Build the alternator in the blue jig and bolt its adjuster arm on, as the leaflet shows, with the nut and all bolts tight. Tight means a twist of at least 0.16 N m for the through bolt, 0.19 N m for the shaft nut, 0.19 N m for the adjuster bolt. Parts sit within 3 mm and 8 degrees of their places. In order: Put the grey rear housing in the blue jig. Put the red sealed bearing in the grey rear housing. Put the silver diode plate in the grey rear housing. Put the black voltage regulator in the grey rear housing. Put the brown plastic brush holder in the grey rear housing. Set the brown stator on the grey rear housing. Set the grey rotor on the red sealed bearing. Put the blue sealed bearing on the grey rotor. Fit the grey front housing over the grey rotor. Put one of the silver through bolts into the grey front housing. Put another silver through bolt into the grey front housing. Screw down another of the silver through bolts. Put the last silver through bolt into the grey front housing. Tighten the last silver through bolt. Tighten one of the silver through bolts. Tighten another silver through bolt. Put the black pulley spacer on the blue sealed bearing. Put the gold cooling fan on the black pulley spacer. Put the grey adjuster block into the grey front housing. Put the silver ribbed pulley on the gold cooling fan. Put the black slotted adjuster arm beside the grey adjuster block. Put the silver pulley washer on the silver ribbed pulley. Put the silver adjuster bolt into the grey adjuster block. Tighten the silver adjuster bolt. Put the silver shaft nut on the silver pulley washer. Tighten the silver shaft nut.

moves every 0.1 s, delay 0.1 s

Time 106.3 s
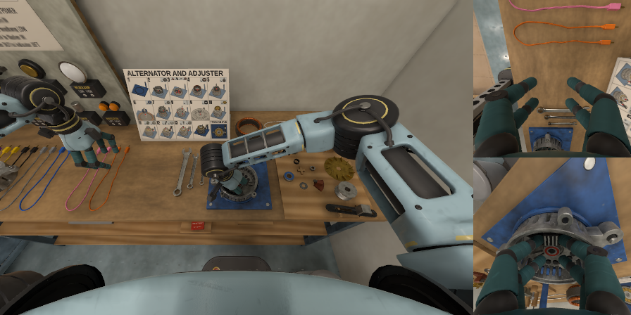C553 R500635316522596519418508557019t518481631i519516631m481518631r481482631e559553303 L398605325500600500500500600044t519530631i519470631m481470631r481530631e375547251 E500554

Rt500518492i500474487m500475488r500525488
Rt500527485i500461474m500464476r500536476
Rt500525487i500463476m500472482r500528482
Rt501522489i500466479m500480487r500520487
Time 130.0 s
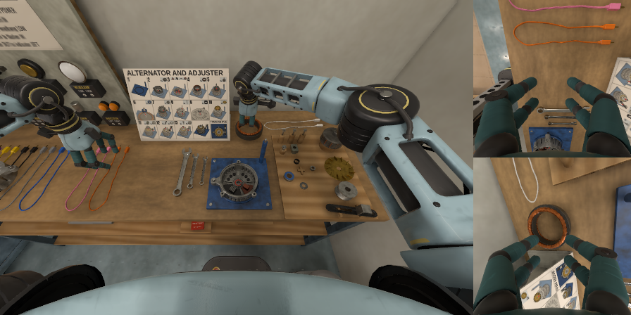C554 R514614379508593535482536408038t519473631i519527631m481527631r481473631e561549303 L398604324500600500500500600044t519530631i519470631m481470631r481530631e375547251 E500554

R501535498
R501524498
R501513498
R501506498
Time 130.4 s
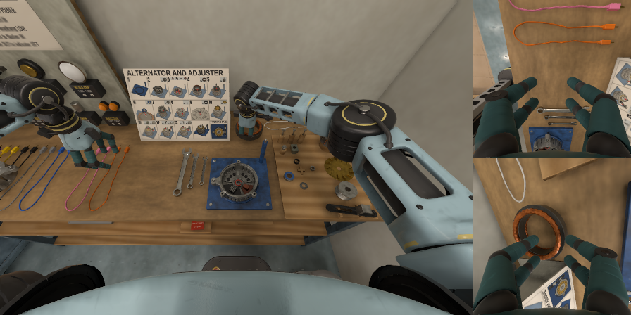C554 R514627379507593535481536408038t519473631i519527631m481527631r481473631e558556303 L398604324500600500500500600044t519530631i519470631m481470631r481530631e375547251 E500554

hold
hold
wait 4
R502499498
hold
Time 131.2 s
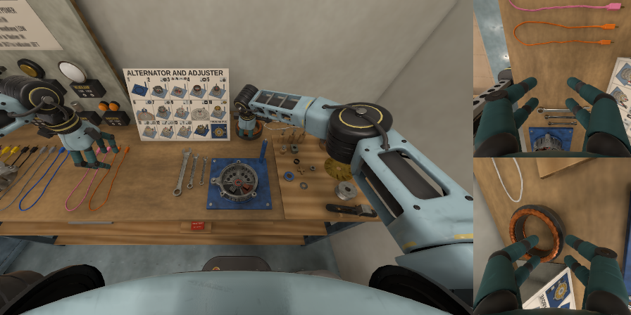C554 R514628379507593535482536409038t519473631i519527631m481527631r481473631e558557303 L398604324500600500500500600044t519530631i519470631m481470631r481530631e375547251 E500554

hold
hold
R501501499
R501504500
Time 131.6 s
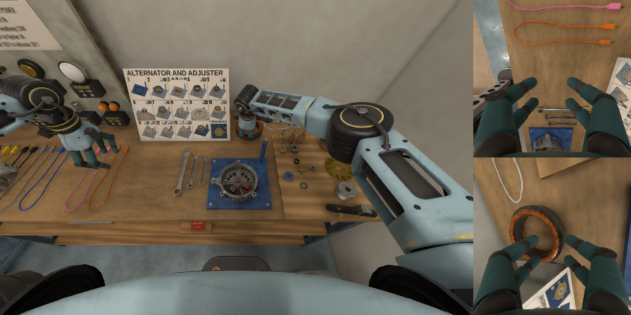C554 R514629379507593535482536409038t519473631i519527631m481527631r481473631e558557303 L398604324500600500500500600044t519530631i519470631m481470631r481530631e375547251 E500554

R501509500
R501512500
R501514499
R501514499
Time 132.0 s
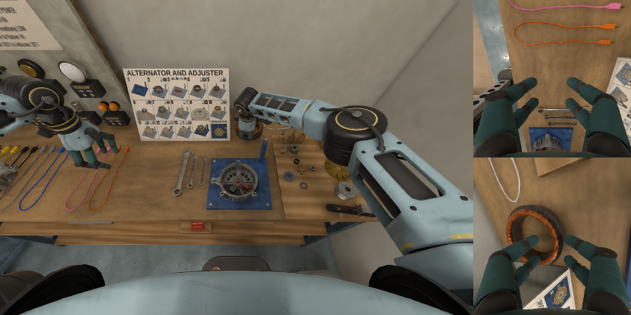C554 R514632379507593535482536408038t519473631i519527631m481527631r481473631e557558303 L398604324500600500500500600044t519530631i519470631m481470631r481530631e375547251 E500554

R502514499
R501514498500500501500
R501511498
R501508498
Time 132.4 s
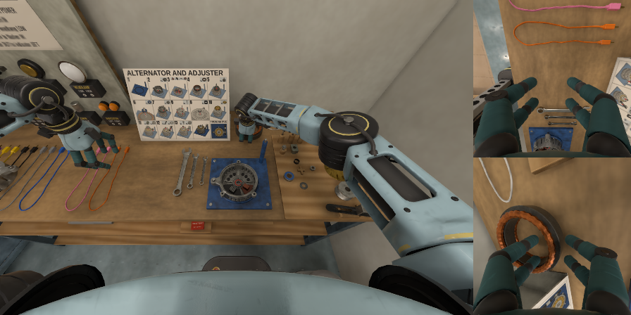C554 R514637379507593535481536408038t519473631i519527631m481527631r481473631e555561302 L398604324500600500500500600044t519530631i519470631m481470631r481530631e375547251 E500554

hold
hold
hold
hold
Rt500504500i500496500m500495500r500504500
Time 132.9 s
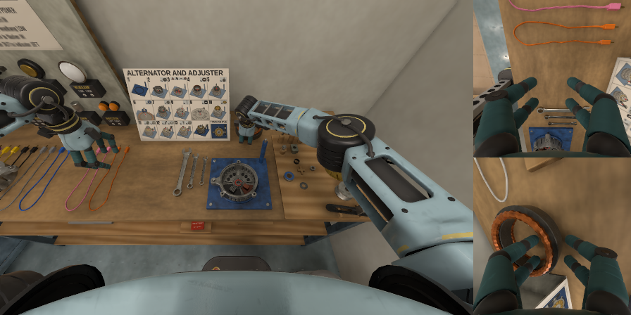C554 R514638379507593535481536408038t519473631i519527631m481527631r481473631e555562302 L398604324500600500500500600044t519530631i519470631m481470631r481530631e375547251 E500554

hold
Rt500504500i500496500r500504500
R501499499t500504500i500496500m500495500r500504500
Rt500504500i500496500m500496500r500504500
Rt500504500i500496500m500496500r500504500
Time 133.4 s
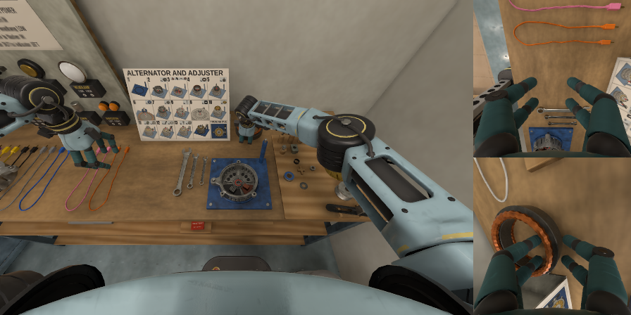C554 R514638379507593535481536408029t519477631i519523631m481522631r481477631e555562302 L398604324500600500500500600044t519530631i519470631m481470631r481530631e375547251 E500554

Rt500504500i500496500m500496500r500504500
Rt500504500i500496500m500496500r500504500
Rt500504500i500496500m500495500r500504500
Rt500499500i500496500m500501500r500504500
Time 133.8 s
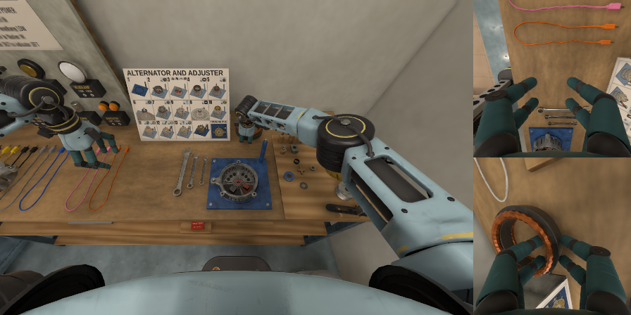C554 R514638379507593535481536408019t519482631i519518631m481518631r481482631e555563302 L398604324500600500500500600044t519530631i519470631m481470631r481530631e375547251 E500554

Rt500501500i500499500m500498500r500501500
Rt500513495i500482492m500480491r500518492
Rt500524488i500467481m500464480r500533481
Ri500467481r500533481
Ri500469482m500467481
Rm500468481r500531482
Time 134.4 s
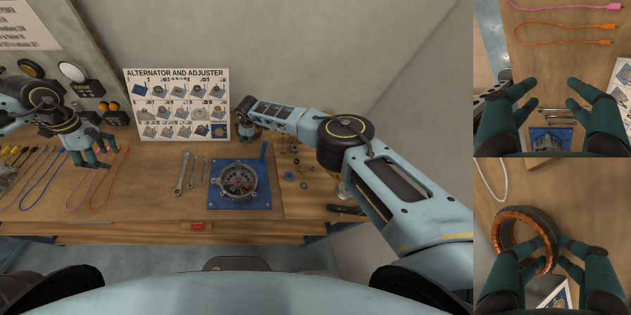C554 R514638379507594535481535408014t518485630i519515630m481515630r481484630e555563302 L398604324500600500500500600044t519530631i519470631m481470631r481530631e375547251 E500554

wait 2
R501497498
R501496498
R501493498
R501490498t501524487i500466478m500464477r500535478
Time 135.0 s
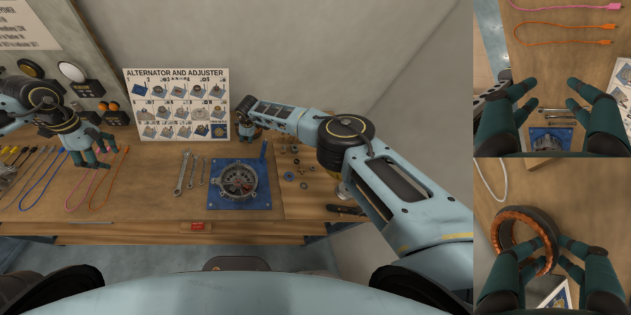C554 R514638379506594534481535408014t518485630i519515630m481515630r481485630e555562301 L398604324500600500500500600044t519530631i519470631m481470631r481530631e375547250 E500554

R501485498t501527485i500462474m500461473r500538474
R501480498t500529482i500459470m500458468r500541469
R501471498
R501463498m500458469
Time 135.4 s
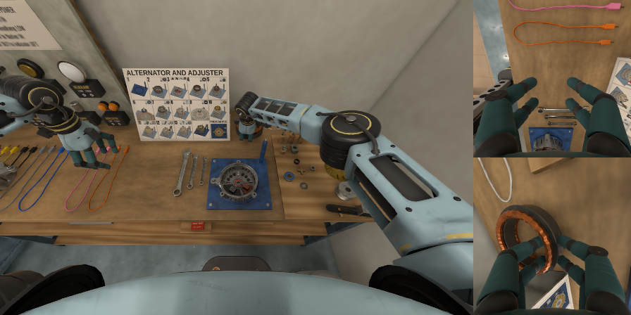C554 R514635379506594534481534408014t518485630i519515630m481515630r481485630e556561302 L398604324500600500500500600044t519530631i519470631m481470631r481530631e375547250 E500554

R501456499
R501450497
R500453490e513472502
R501460481e519471500
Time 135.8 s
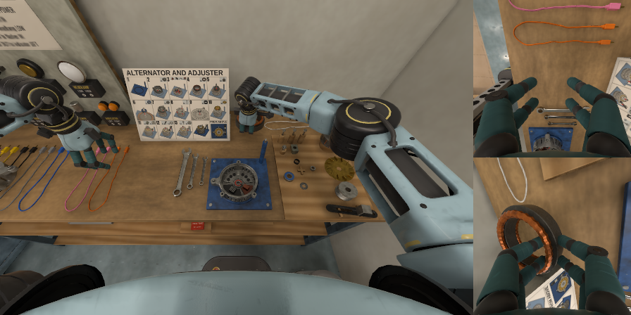C554 R514622378506594533481534408014t517485630i519515630m481515630r481485630e559554302 L398604324500600500500500600044t519530631i519470631m481470631r481530631e375547250 E500554

R501472467e526475499
R501481454
R498488446
R494491444
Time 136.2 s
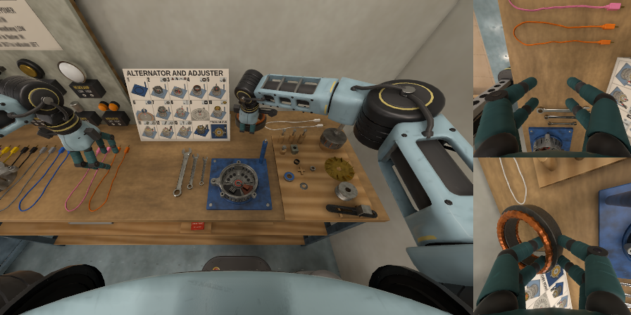C554 R514614368506594534481534408014t517485630i519515630m481515630r481485630e568546302 L398605324500600500500500600044t519530631i519470631m481470631r481530631e375547250 E500554

R485494446
R477494450
R471496449
R470497447
